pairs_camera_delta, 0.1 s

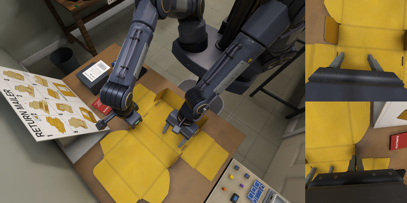R -87 82 610, 5 43 90, -73 -60 33, 2. L 83 151 625, -28 70 66, -73 -60 33, 74. Base. Camera 643, -2 -47 -88

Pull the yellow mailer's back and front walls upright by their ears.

R: position x=+7 y=-11 z=+0 rotation rx=-7.3 ry=-6.3 rz=+3.4 grip=+3 | L: position x=+0 y=+3 z=+7 rotation rx=+0.2 ry=+0.3 rz=-0.1 | base forward=+0 left=+0 turn_left=+0.0
